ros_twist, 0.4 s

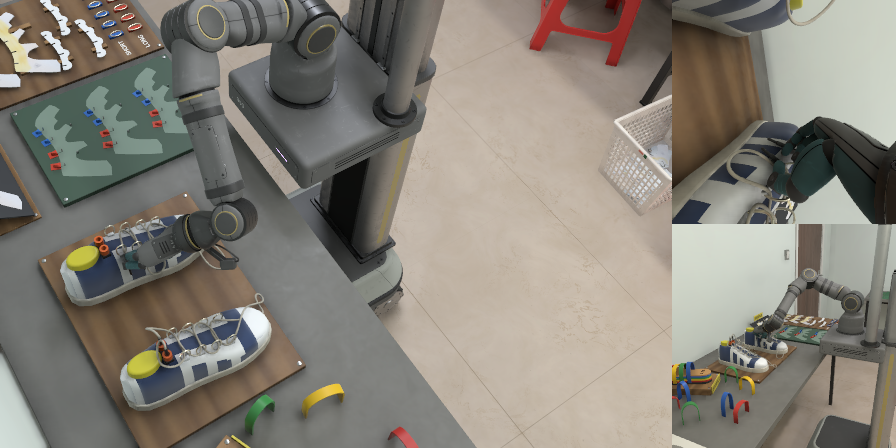R 513 172 893, 18 -61 -77, 98 8 17, 4, tips 15 28 91, 15 51 92, 5 37 62. Base. Camera 723 892 2103, -38 -41 -83, -82 57 9

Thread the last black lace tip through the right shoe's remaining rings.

twist: {linear: {x: 0.000, y: 0.000, z: -0.001}, angular: {x: 0.00, y: 0.00, z: 0.00}}
gripper: {position: 0.000}
thumb: {thumb_x: 0.001, thumb_y: 0.010, thumb_z: 0.000}
index: {index_x: 0.002, index_y: -0.014, index_z: 0.000}
middle: {middle_x: 0.000, middle_y: 0.000, middle_z: 0.000}
cmd_vel: {linear: {x: 0.000, y: 0.000}, angular: {z: 0.000}}
